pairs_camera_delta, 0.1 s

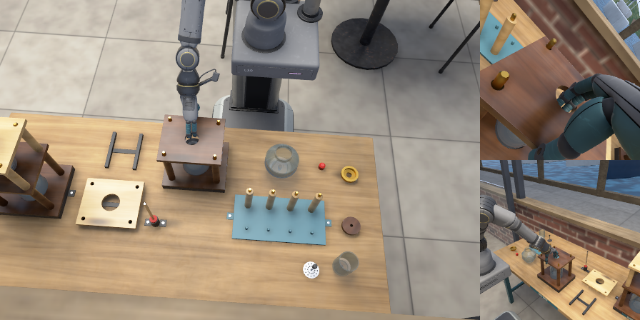R -141 -104 1174, -1 46 89, -6 89 -46, 57, tips 13 -2 105, 18 68 105, 3 68 106. Base. Camera 1206, 3 -44 -90

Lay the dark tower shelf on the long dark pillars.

position x=+0 y=-1 z=-1 grip=+6 thumb thumb_x=+0 thumb_y=-4 thumb_z=+0 index index_x=+0 index_y=+6 index_z=+0 middle middle_x=+0 middle_y=+6 middle_z=+0
